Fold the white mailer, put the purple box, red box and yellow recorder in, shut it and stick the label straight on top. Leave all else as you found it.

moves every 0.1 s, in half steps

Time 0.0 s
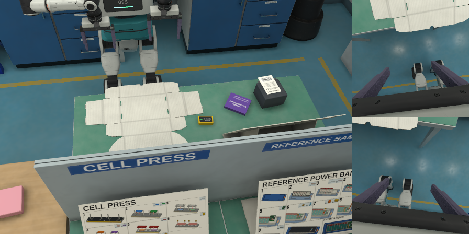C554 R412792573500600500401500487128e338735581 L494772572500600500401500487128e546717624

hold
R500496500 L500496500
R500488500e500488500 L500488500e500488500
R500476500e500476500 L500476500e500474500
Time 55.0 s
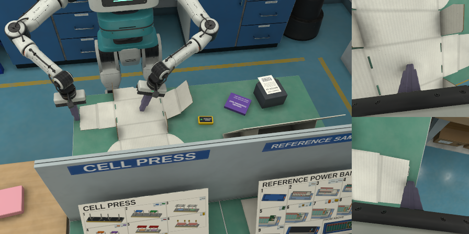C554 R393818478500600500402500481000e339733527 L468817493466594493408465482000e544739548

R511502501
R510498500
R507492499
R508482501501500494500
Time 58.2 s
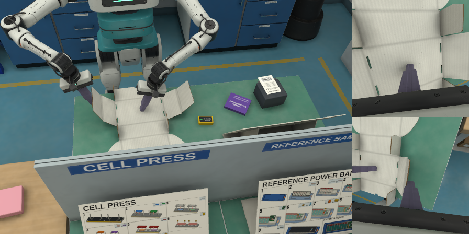C554 R412791482523597504405524481000e338725526 L468817493466594493408466482000e544739548

R436472484493500536500 Le497504500
R467462488495500532500e523468481
R502458486496500527500e540474470
R532474472494500518500
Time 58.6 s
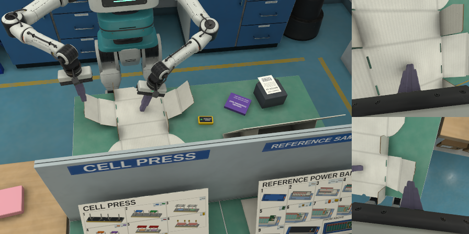C554 R408783480502600499402502481000e343718523 L468817493466594493408466482000e544739548

R551492452491500508500
R566510435490500500500
R580514421488500497500
R586514416488500497500
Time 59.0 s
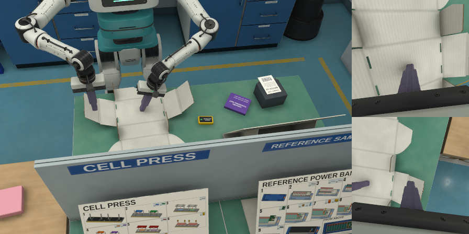C554 R423784465501600492402500481000e358718515 L468817493467594493408466482000e544738548

R586514413486500496500
R585514414485500497500
R583516418485500497500e602504487
R567526433488500497500e587504494
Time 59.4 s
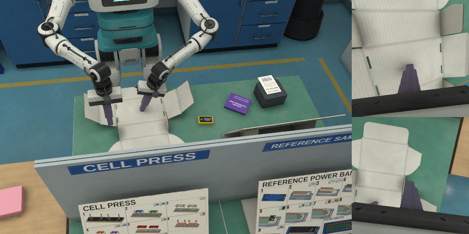C554 R441787448503598483402500481000e381720510 L468817493466594493408466482000e544738548

R545538451490500498500e564516500
R523544471
R507544487
R499530496
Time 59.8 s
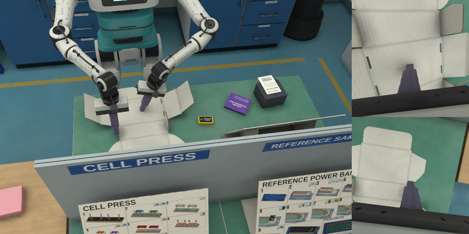C554 R445795444504598480402500481000e391724511 L468817493466594493408466482000e544738548

R500512497
hold
R500504497
R500506497
R500520497
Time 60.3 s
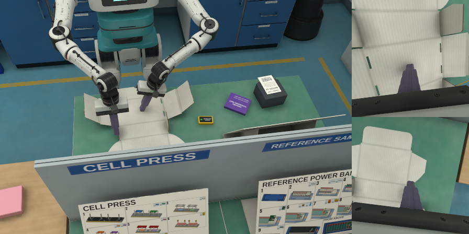C554 R445796444504598480402500481000e390724511 L468817493466594493408466482000e544738548

R502534496
R502542496
R502544496
R502546496
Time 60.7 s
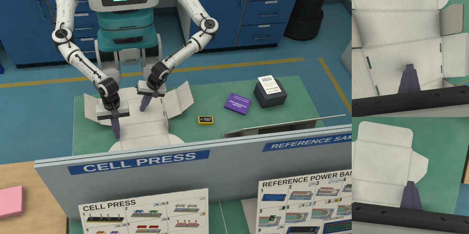C554 R446804444504598480402500481000e392729511 L468817493466594493408466482000e544738548

R503544497
R502542496
R500536497
R499516506
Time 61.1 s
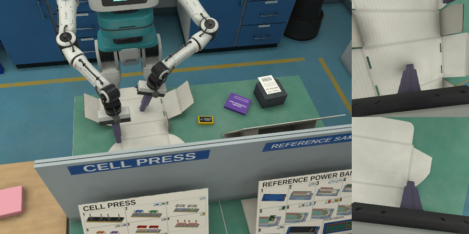C554 R446812444504598480402500481000e395733513 L468817493466594493408466482000e544738548

R497496512
R497488512497500500500e467486493
R496486511494500499500
R497482512494500499500
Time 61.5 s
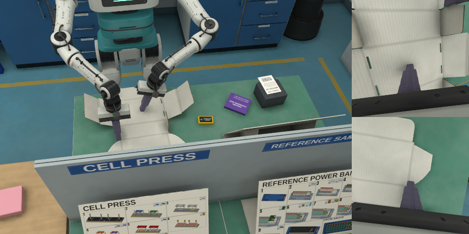C554 R445810446504597477402500481000e388731511 L468817493466594493408466482000e544738548

R497480515493500498500
R495478517482500497500
R495478517469500494500
R496478521467500493500
